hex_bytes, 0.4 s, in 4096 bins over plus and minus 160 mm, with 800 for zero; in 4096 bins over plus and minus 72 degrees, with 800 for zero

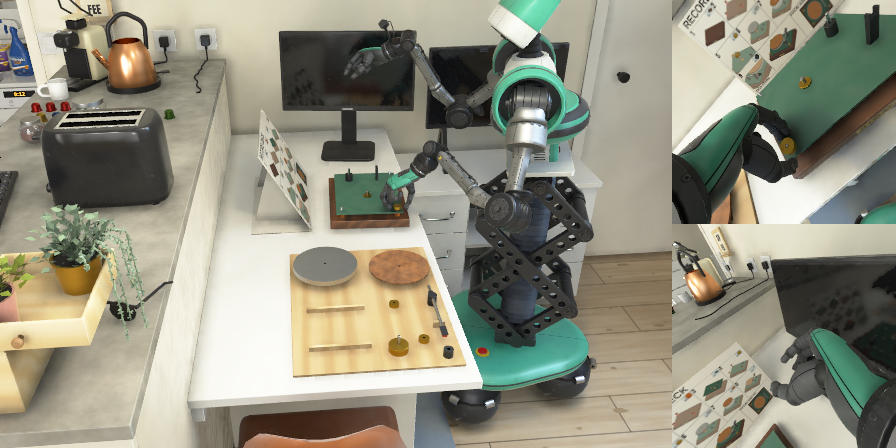R 37 653 2191, -68 64 -36, -47 -1 88, 20, tips 14 23 124, 15 71 126, 7 44 74, -10 40 66, -22 39 59. L 177 964 1818, -2 100 0, 99 1 -15, 36, tips 15 -21 124, 24 -72 125, 6 -72 125, -10 -40 66, -22 -40 59. Base. Camera 1034, -1 49 87, 100 2 0

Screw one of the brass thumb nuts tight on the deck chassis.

800800800800800800CB38008008008008008008008008008008008008008008008147F4810800800800EBE81A6D37B17ED8B17DB8008AC7CE8007F97E180B8007E5800800800
